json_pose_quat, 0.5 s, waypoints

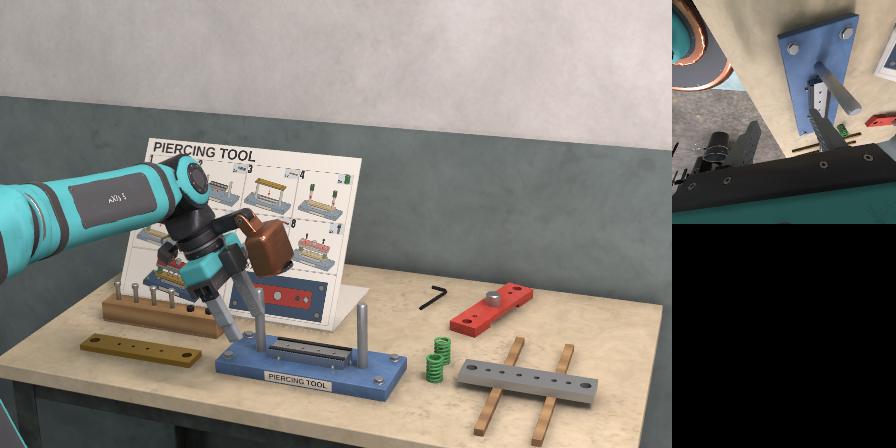R 395 -79 112, 10 -42 -90, 100 6 8, 68. Camera -814 -769 776, 86 38 -35, 40 -92 -1
{"arm": {"position": [0.395, -0.079, 0.112], "rotation": [0.186, 0.676, 0.703, -0.121], "gripper": 0.068}}

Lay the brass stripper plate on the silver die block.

{"arm": {"position": [0.421, 0.117, 0.075], "rotation": [0.127, 0.673, 0.720, -0.114]}}
